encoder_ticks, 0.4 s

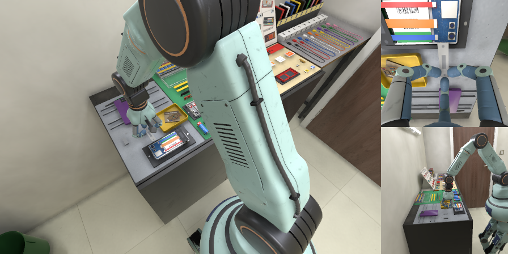R joints -10 26 111 -2 36 -48, 456 80 49, 3 1 -100, 51 86 2, 13, tips 0 -16 132, 14 7 132, -11 7 131. Torso joints 304. Camera 29 169 643, 47 -33 -82, -57 -82 0
1938,2340,3308,2030,2457,1496,13,0,-16,132,14,7,132,-11,7,131,304

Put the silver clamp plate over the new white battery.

1939,2287,3442,2026,2382,1493,11,0,-15,132,13,5,131,-10,7,131,304
